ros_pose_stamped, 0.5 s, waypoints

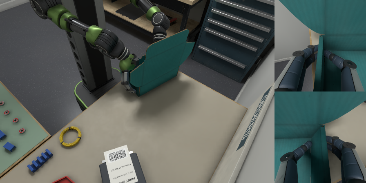R 522 -126 849, 65 -20 -73, -11 -98 17, 33, tips 0 -31 146, 12 19 147, -12 19 147. L 553 99 854, 82 3 -57, -10 -98 -18, 4, tips 0 16 142, 12 -6 147, -12 -3 146. Base. Camera 885 -462 1447, -45 43 -78, 67 74 2
right_pose: {position: {x: 0.5221, y: -0.1263, z: 0.8485}, orientation: {x: 0.930, y: -0.024, z: 0.353, w: 0.099}}
right_gripper: {position: 0.0328}
right_thumb: {thumb_x: 0.0000, thumb_y: -0.0306, thumb_z: 0.1460}
right_index: {index_x: 0.0115, index_y: 0.0193, index_z: 0.1467}
right_middle: {middle_x: -0.0115, middle_y: 0.0193, middle_z: 0.1467}
left_pose: {position: {x: 0.5532, y: 0.0994, z: 0.8539}, orientation: {x: -0.883, y: 0.085, z: -0.458, w: 0.059}}
left_gripper: {position: 0.0036}
left_thumb: {thumb_x: 0.0000, thumb_y: 0.0163, thumb_z: 0.1422}
left_index: {index_x: 0.0115, index_y: -0.0060, index_z: 0.1472}
left_middle: {middle_x: -0.0115, middle_y: -0.0029, middle_z: 0.1463}
base: {forward: 0.0000, left: 0.0000, turn_left: 0.000}

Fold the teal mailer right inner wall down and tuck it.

right_pose: {position: {x: 0.5228, y: -0.1265, z: 0.8477}, orientation: {x: 0.930, y: -0.023, z: 0.353, w: 0.099}}
right_gripper: {position: 0.0235}
right_thumb: {thumb_x: 0.0000, thumb_y: -0.0300, thumb_z: 0.1462}
right_index: {index_x: 0.0115, index_y: 0.0103, index_z: 0.1468}
right_middle: {middle_x: -0.0115, middle_y: 0.0102, middle_z: 0.1467}
left_pose: {position: {x: 0.5514, y: 0.0992, z: 0.8457}, orientation: {x: -0.877, y: 0.090, z: -0.469, w: 0.054}}
left_gripper: {position: 0.0000}
left_thumb: {thumb_x: 0.0000, thumb_y: 0.0055, thumb_z: 0.1384}
left_index: {index_x: 0.0115, index_y: 0.0112, index_z: 0.1386}
left_middle: {middle_x: -0.0115, middle_y: 0.0126, middle_z: 0.1381}
base: {forward: 0.0004, left: 0.0005, turn_left: 0.000}
